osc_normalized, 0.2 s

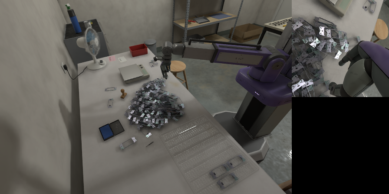R 657 -227 165, 0 43 -91, -5 -90 -42, 24, tips 15 18 122, 15 77 123, 6 36 87, -9 32 79, -18 32 70. Base. Camera 964 644 819, -12 -73 -68, -97 24 -9

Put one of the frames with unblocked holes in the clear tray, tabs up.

[-0.012, -0.017, -0.007, 0.006, -0.020, -0.007, 0.48, 0.000, 0.000, 0.000, 0.000, 0.000, 0.000, 0.000, 0.000, 0.000, 0.000, 0.000, 0.000, 0.000, 0.000, 0.000, 0.000, 0.000, 0.000]
